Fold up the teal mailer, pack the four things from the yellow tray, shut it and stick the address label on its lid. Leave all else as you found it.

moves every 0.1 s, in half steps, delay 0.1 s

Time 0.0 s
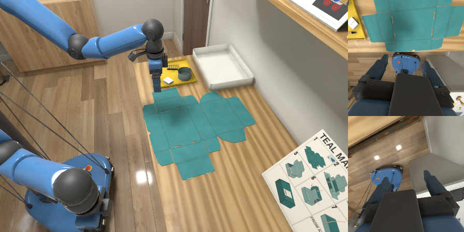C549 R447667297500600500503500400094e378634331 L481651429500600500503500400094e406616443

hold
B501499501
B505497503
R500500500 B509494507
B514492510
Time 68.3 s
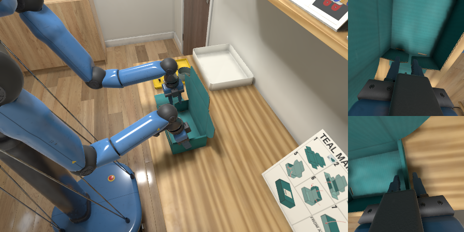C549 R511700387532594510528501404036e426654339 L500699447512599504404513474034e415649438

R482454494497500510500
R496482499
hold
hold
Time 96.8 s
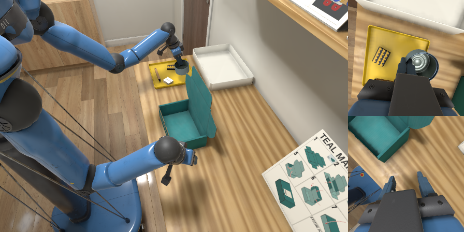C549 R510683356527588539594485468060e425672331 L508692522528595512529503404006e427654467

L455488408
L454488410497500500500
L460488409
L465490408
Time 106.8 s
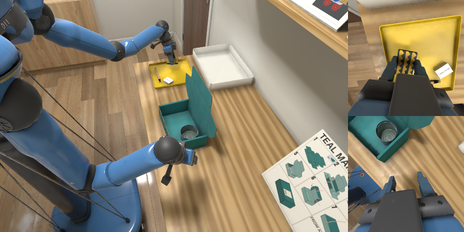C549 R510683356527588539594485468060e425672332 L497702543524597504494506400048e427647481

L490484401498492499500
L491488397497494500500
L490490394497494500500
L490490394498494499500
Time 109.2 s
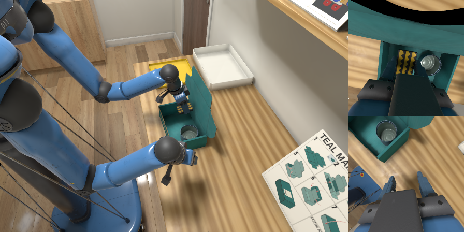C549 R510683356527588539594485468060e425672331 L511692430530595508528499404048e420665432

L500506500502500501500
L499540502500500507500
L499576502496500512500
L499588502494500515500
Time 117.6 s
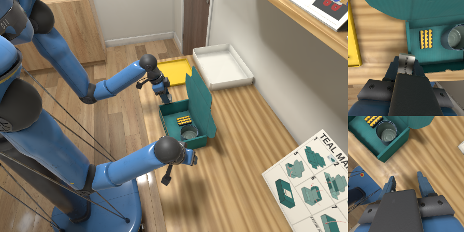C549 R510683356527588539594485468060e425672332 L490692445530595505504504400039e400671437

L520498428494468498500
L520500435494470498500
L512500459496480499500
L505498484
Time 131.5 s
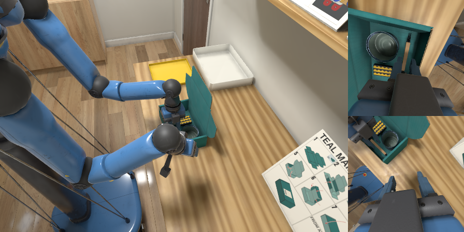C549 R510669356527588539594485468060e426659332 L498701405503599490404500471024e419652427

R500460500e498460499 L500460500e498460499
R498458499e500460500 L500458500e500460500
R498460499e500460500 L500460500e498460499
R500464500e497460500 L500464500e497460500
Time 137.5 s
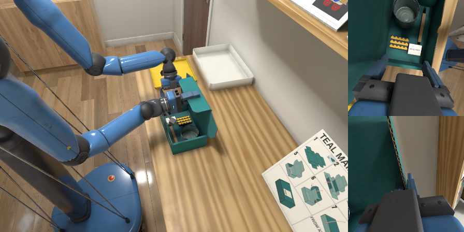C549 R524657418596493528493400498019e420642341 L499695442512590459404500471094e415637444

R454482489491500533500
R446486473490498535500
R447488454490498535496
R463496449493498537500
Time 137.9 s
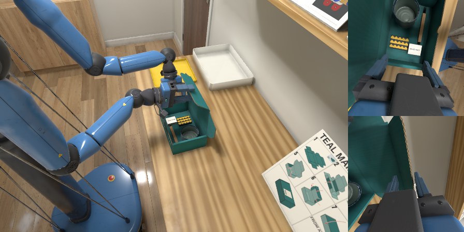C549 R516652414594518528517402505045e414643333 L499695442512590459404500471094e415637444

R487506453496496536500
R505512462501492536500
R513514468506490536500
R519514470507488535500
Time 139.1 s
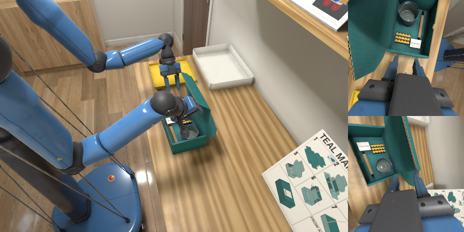C549 R520658390545575549581443513041e423643335 L498682455515587453404500471041e416636450

R519510467507490535500 L507440559479500495500
R519510467506488536500 L518448547484500495500
R517508466504488535500 L533458529490500497500
R517506466505488534500 L550470509494500498500
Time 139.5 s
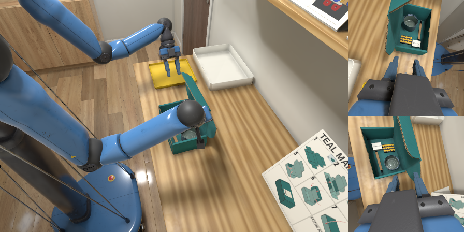C549 R524660382519581556592466518041e439639336 L500669467518578441404501471041e421631459

R516506465507488535500 L564480494
R518506468507490535500 L551488490
R521506478505490534500 L525496496
R538508498504492522500 L506500499
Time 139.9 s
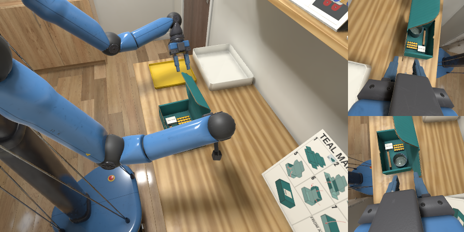C549 R528661375492579561596490525041e454633334 L511664467519576438404500471041e431624463

R562512520501496508500
R552510523 L497500500500500500500
R526504512 L499500502
R508502503
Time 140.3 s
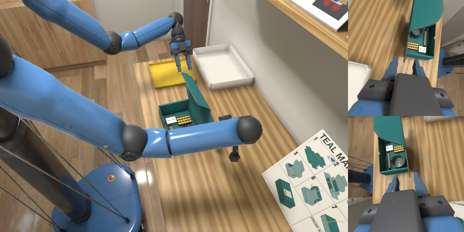C549 R538664377481576562596500529041e470623335 L512664467519577438404500471041e432623463

hold
hold
hold
R495526521500502503500 L507526480500500503500
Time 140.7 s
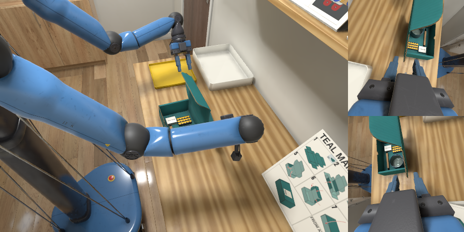C549 R539664378482577561596500529041e470623335 L512664467519577438404500471041e432623463

R490552542498502506478 L514552461499500504478
R488556543 L513554458
R491542536 L512542467
R493524520 L505524479500500500500
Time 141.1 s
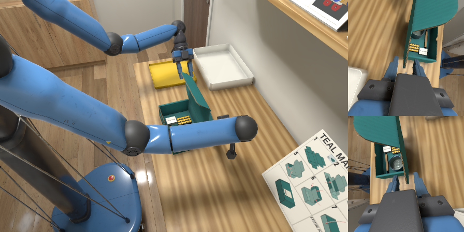C549 R537673384480577561596503528041e470623338 L514672461517577438404498471041e433623461

R496506505
hold
R500498500500500500481 L498498499500500500481
L500500500
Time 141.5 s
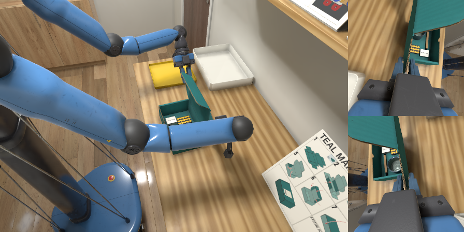C549 R536676387480577561596502528019e469623339 L515676458517577438404498471019e434623460

hold
hold
R498500499500502500500 L498500499500496500500
R494498498501516498500 L494500498500484500500
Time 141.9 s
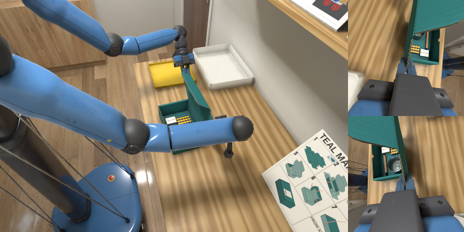C549 R537676387480577561596502528007e470623339 L515675458517577438404498472006e434623460

R488498499501530498500 L490500497501470498500
R484498498500536500500 L486500495501464498500
R484500498500538500500 L486500492500462500500
R486500499500538500500 L487500493500462500500
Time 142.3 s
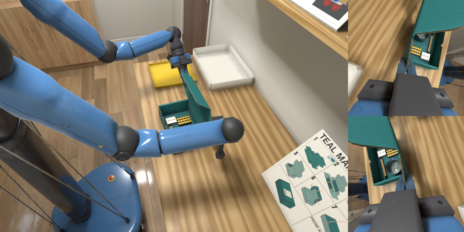C549 R535676387490577563599502513007e460630338 L514675458527577442410499457006e425630456

R489500502500538500500 L490500493501462498500
R489500502500538500500 L493500493501462498500
R488500503500538500500 L491500491500462500500
R488500503500538500500 L491500489500462500500
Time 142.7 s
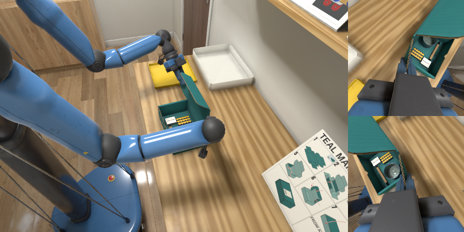C549 R532675387511577563598501481007e447637337 L511675456544577454428499430006e413637449

R486500505500538500500 L491500489501462498500
R486500505500536500500 L493500490501462498500
R488500506500536500500 L495502489500464500500
R490500507501538498500 L495502489500464500500
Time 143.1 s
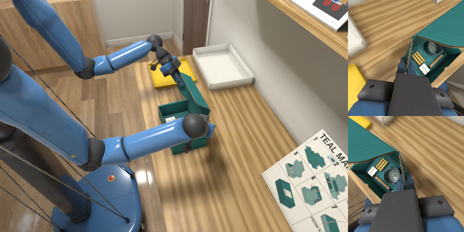C549 R529675387529577557588501453007e435640336 L509675454556577469452500412006e403641443

R491500509501538498500 L495502489501462498500
R491500509500536500500 L497502488500462500500
R491500509500536500500 L497502488500464500500
R493502510500538500500 L499502487500464500500
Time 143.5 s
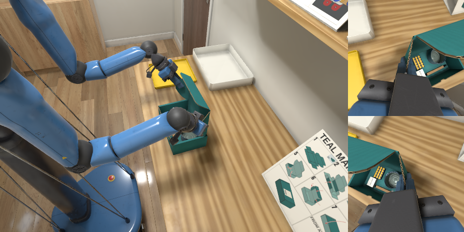C549 R527675389545577546571500430007e426642336 L508675451563577487479500402006e395642438

R493500510500538500500 L499502487500464500500
R493500510500536500500 L501502488500464500500
R495502511500536500500 L501502488500462500500
R493502513501536498500 L499502487500462497500
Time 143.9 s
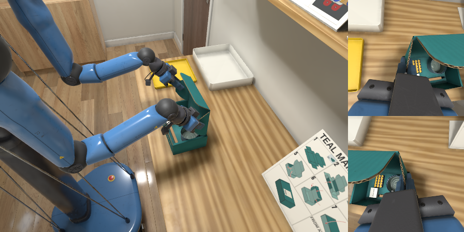C549 R525675391557576531548499412007e422643336 L508675449565576505507500400006e392643436

R490504510505534494500 L497504488500466493500
R485508507508530486500 L491508486502470484500
R480510503508526479500 L485512487505476476500
R477514498510516473500 L480514490506484472500
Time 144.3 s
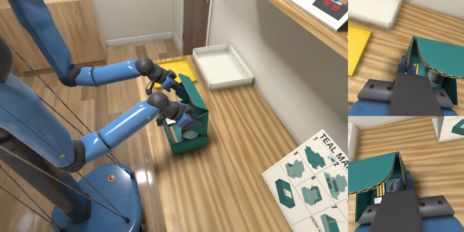C549 R523676393568571517524500403007e419643336 L507676446566571523534500406006e389643434

R475516494509506470500 L477518494506492467500
R477520491509502467500 L477520494509498467500
R479522492510502465500 L476522495510500465500
R482522494511502468500 L481522496509500467500
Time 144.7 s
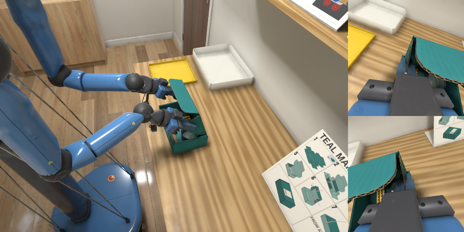C549 R519679392582555516517503402007e410643329 L503679444577555532540497408006e377643435

R485522494509500470500 L482522497508500469500
R486522495508500471500 L485522497507498470500
R486522495508502471500 L485524497507498470500
R489520495508500471500 L488522499508502471500
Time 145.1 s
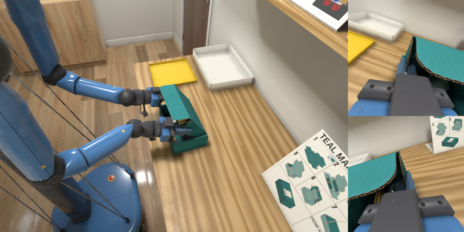C549 R514684391594529520519506402007e407643325 L499684443589528535538494408006e372643437

R492520494506496472500 L489522502512504474500
R494516495504496478500 L490518500510504480500
R497506498501498491500
hold
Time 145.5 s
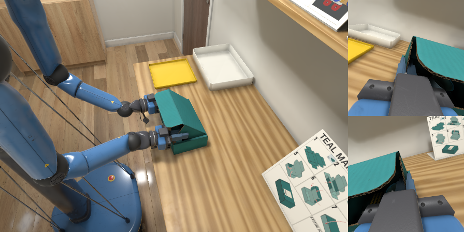C549 R512689390597508523522506403007e408643326 L496689442594507534534494406006e374643436

R500498500500500500500
hold
hold
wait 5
R504498498496496499518
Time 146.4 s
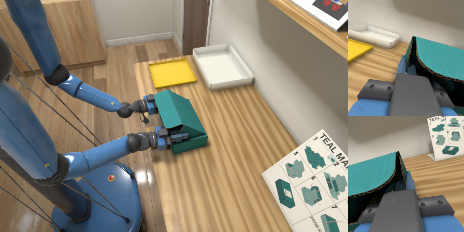C549 R512689390597507523523506403007e408643326 L496689442594507534534494406006e374643436

R505498496492494497500
R497498493492494497500
R484498491494494498500
R456496486
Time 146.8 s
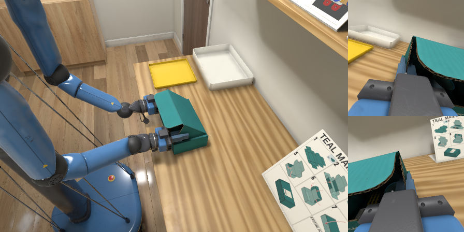C549 R512689389596507527527501404009e407643326 L496689442594507534534494406006e374643436

R432494478499498502500
R436486469495498506500
R453476463489496512540
R469472471477494508540
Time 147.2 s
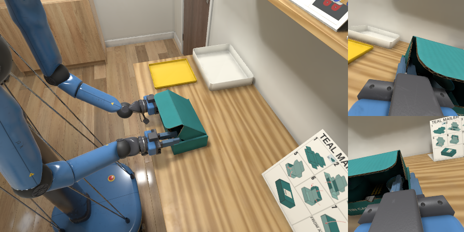C549 R500687384595510529529499404025e399641315 L496689442594507534534494406006e375643436

R481472482466496503539
R487472488463498500500
R487472488463496500500
R488472486463496500500
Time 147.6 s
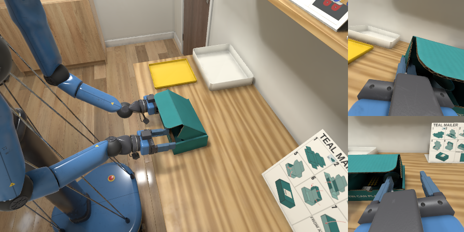C549 R495681379594520528532479408078e392638307 L496689442594507534534494406006e374643436

R487474488461498499500
R489474495461498499500
R491476499463496500500
R491476506465492504500
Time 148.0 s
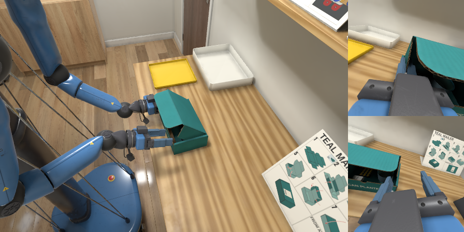C549 R492675377593527524534454418078e390636303 L496689442594507534534494406006e374643436

R491474513466488510500
R492474521468484514500
R493476530471484516500
R494478535471484516500
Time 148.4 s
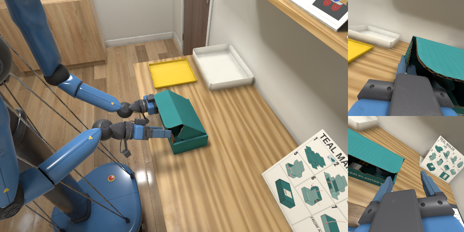C549 R490669379589539523544437436078e391636302 L496689442594507534534494406006e374643436

R495478538470482518500
R496480539470480518500
R496482539470480518500
R500484542471482516500
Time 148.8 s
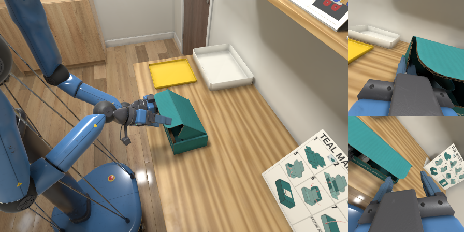C549 R489664387580556524560432458078e396639308 L496689442594507534534494406006e374643436

R504486545473482517500
R508490550473480520500
R512494558475480521500
R517498562478480521500
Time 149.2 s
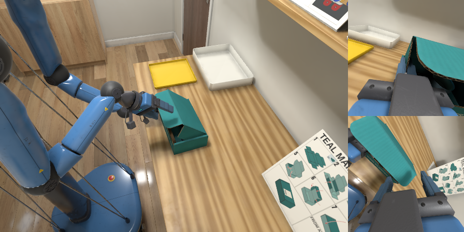C549 R489661397568570521573434483078e406643322 L496689442594507534534494406006e374643436

R517500562478478521500
R518500560476478522500
R518504560476480522500
R515518551478478521500
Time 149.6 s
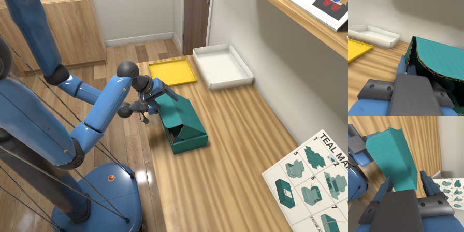C549 R493661411552584517584446507078e419643341 L496689442594507534534494406006e374643436

R511532540482478519500 L502500501500500500518
R506528522490486510500 L503500502503504500500
R503516507 L503500502506508502500
L494500501506508502500
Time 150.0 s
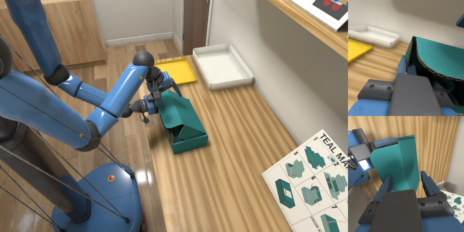C549 R495667420539591511588459526078e428640352 L497689442594507533533495406007e374643436

R498502499 L482498497506506502500
R498500499500500500500 L455496490504504501500
L433492484502502501500
L429484493501504508500
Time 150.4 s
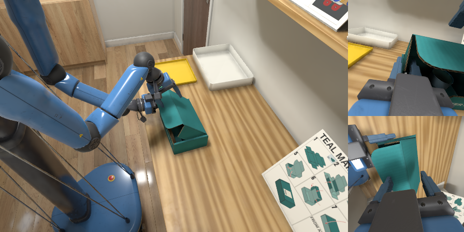C549 R495668420539591511588459526077e428640352 L492689442596507529529500404024e369642437

L439476505504506515540
L461478513510502520540
L481484516521500522540
L491488516527500524540
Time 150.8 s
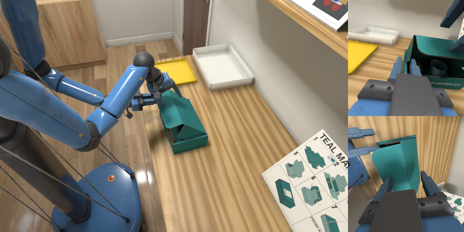C549 R495667420539591511588459526077e428640352 L479685442595516527526507404024e354638441

L492488519528500526540
L490488517527500524540
L488488516527500524527
R500500500 L490488517528500526500
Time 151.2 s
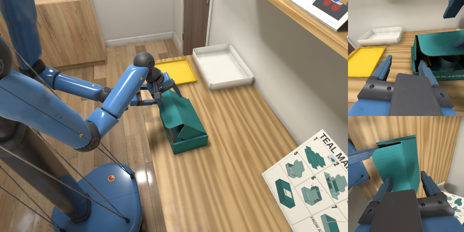C549 R495668420539591511588459526078e428640352 L477682445591527530523527407074e350637441

L492488519528500526500
L494490518526500526500
L497490518526500526500
L502490518526500526500
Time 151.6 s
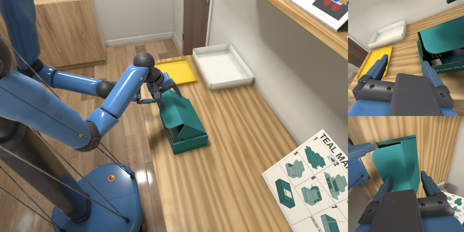C549 R495668420539591511588459526077e428640352 L475679450584539538514552416094e349637440

L511490523521504525500
L538492530513510527500
L565494537504514525500
L582494540500518524500
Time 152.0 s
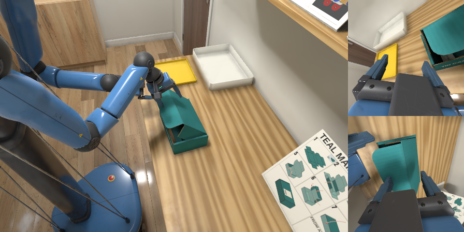C549 R495667420539591511588459526077e428640352 L478677455577549541499565424094e354639437

L589498537499520529500
L592500537499520529500
L590500536497520528500
L587500526497520528500
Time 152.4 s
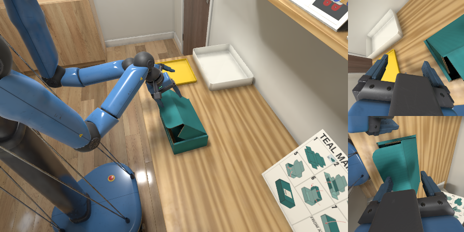C549 R495668420539591511588459526078e428640352 L497677464571564530476562425094e377643434

L582502513498520526500
L573508491496524522500
L565514468493530517500
L559518449491532513500
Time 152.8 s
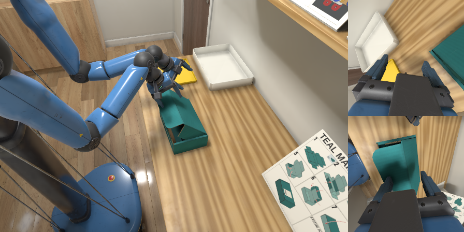C549 R495668420539591511588459526078e428640352 L514678467562576519455555429094e402641439

L556520437491532513500
L555520431491532513500
L555522431491532513500
L554522433489532512500
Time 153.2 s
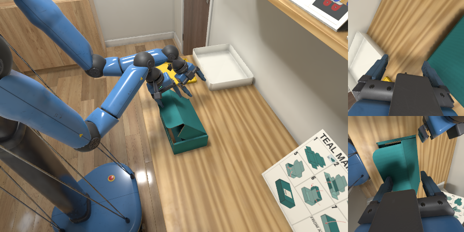C549 R495668420539591511588459526078e428640352 L529683454554584497431543441094e418636441

L552520434489532512500
L545526441492530511500
L532534452493524510500
L512546469496514505500
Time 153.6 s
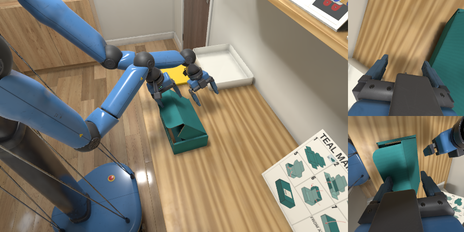C549 R495668420539591511588459526078e428640352 L539687441545587481417533455094e437625442

L497552488
L492538497
L494516501
hold
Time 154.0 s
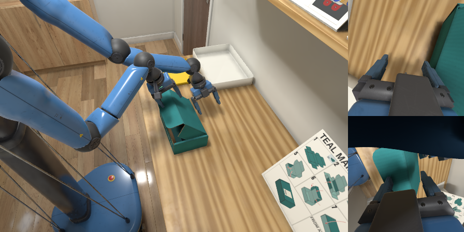C549 R495668420539591511588459526077e428640352 L542698435540588475412529462094e443620442

hold
hold
R497514500498500506497 L494500501500498500500
R494526498496498512494 L490500500
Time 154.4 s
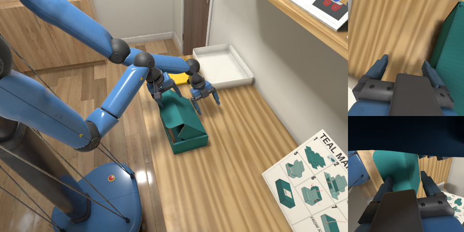C549 R495668420539592511588460526077e428640352 L541698436540588475412529462094e443620442

R494532498496498512500 L491500499
R496532499496500512500 L494498498
R500532500497500510496
R500530500499500509491
